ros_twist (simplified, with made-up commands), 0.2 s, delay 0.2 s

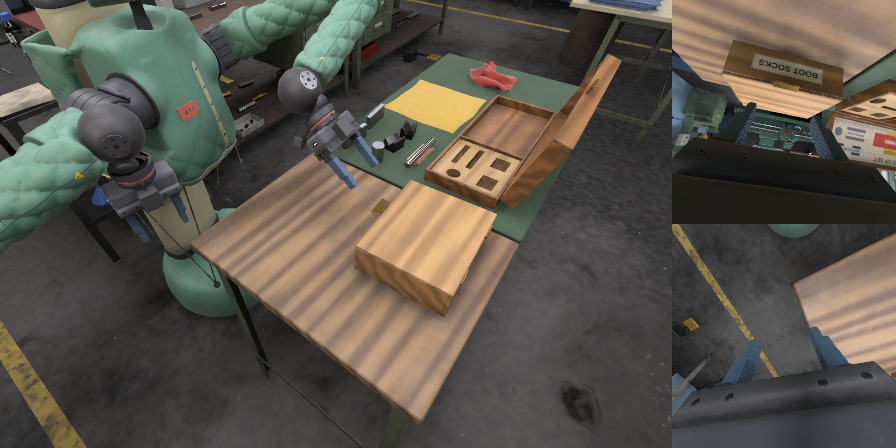R 409 -444 131, 0 0 -100, 46 89 0, 70. L 729 -180 159, 73 -16 -67, 22 98 0, 75. Base. Camera 906 -749 635, -26 63 -73, 93 37 -1

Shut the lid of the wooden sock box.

right_twist: {linear: {x: 0.000, y: 0.000, z: 0.000}, angular: {x: 0.00, y: 0.00, z: 0.00}}
right_gripper: {position: 0.070}
left_twist: {linear: {x: -0.003, y: 0.000, z: 0.005}, angular: {x: 0.00, y: 0.00, z: 0.00}}
left_gripper: {position: 0.075}
cmd_vel: {linear: {x: 0.000, y: 0.000}, angular: {z: 0.00}}
